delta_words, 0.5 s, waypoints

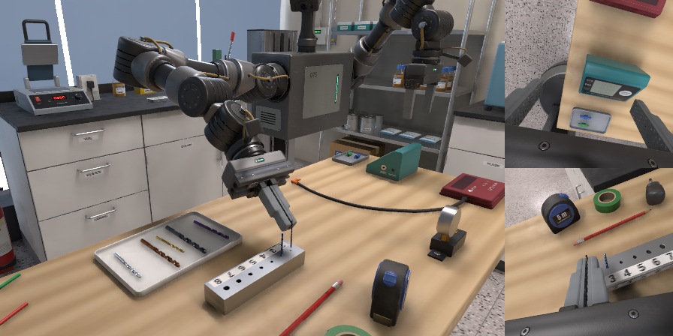R 55 270 490, 46 56 -69, -84 2 -55, 1. L 437 174 917, 0 100 0, -73 0 -69, 110. Camera 1192, 0 35 94, 100 -1 0

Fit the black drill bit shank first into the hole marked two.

R down 3 tipaway 0 open 2 L right 0
